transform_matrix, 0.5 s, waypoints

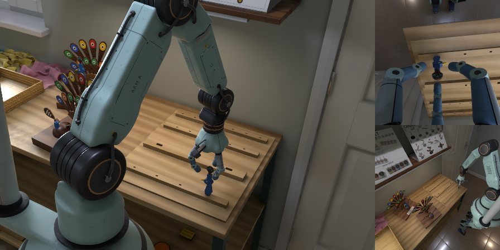R 377 -111 134, 0 1 -100, 57 82 1, 52, tips 0 -34 147, 29 17 146, -30 17 146. Base. Camera -489 -472 919, 74 38 -56, 47 -88 3
matrix: -0.821 0.572 0.004 0.377 0.572 0.821 0.007 -0.111 0.001 0.008 -1.000 0.134; gripper: 0.052; thumb: 0.000 -0.034 0.147; index: 0.029 0.017 0.146; middle: -0.030 0.017 0.146
base: 0.000 0.000 0.000

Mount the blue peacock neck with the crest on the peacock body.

matrix: -0.848 0.530 -0.010 0.386 0.530 0.848 0.001 -0.103 0.009 -0.004 -1.000 0.208; index: 0.030 0.017 0.146; middle: -0.030 0.018 0.146
